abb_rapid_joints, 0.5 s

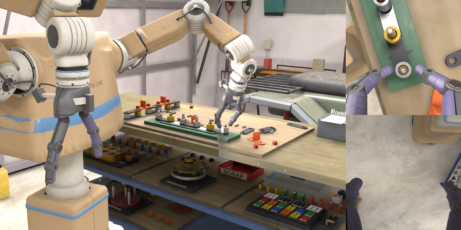R joints -14 141 26 124 -58 40 65, 309 -355 187, 0 0 -100, 0 100 0, 126, tips 0 -74 146, 0 74 147. L joints -52 145 26 88 -72 34 5, 347 470 69, -29 17 -94, 51 86 0, 34, tips 0 26 146, 0 -24 146. Torso joints 467. Base. Camera 787 -984 469, -39 89 -24, 91 41 1
T_ROB_R: MoveAbsJ [-13.6,141.5,25.7,124.1,-58.3,39.5,65.1], vmax, fine, tool0;
T_ROB_R: g_MoveTo 126.1;
T_ROB_R: Set_thumb [0.0,-74.4,146.1];
T_ROB_R: Set_index [0.0,73.6,146.7];
T_ROB_L: MoveAbsJ [-51.7,144.9,25.7,88.4,-72.3,33.9,4.6], vmax, fine, tool0;
T_ROB_L: g_MoveTo 34.0;
T_ROB_L: Set_thumb [0.0,26.3,145.7];
T_ROB_L: Set_index [0.0,-24.3,146.3];
Set_torso [466.8];
Set_base [0.0,0.0,0.0];

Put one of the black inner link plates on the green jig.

T_ROB_R: MoveAbsJ [-13.7,141.5,25.7,124.0,-58.3,39.5,65.0], vmax, fine, tool0;
T_ROB_L: MoveAbsJ [-34.4,138.1,14.9,98.7,-73.8,35.1,2.0], vmax, fine, tool0;
T_ROB_L: g_MoveTo 37.1;
T_ROB_L: Set_thumb [0.0,27.0,145.6];
T_ROB_L: Set_index [0.0,-26.4,146.3];
Set_base [-0.1,0.0,0.0];
